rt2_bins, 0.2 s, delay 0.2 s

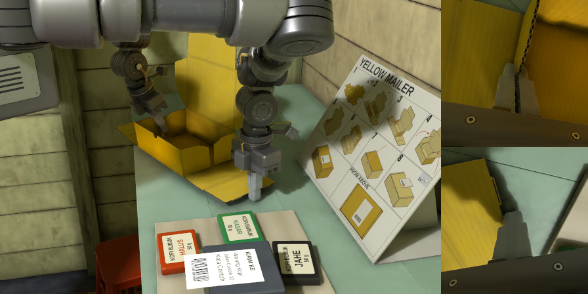R 492 -256 19, 0 0 -100, -4 -100 0, 0. L 508 143 37, 37 -6 -93, -4 -100 5, 2. Base. Camera -113 -911 571, 55 71 -44, 78 -62 -1

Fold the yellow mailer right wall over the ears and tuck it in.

0 129 133 138 128 128 128 255 128 129 128 132 128 128 255 128 128 128
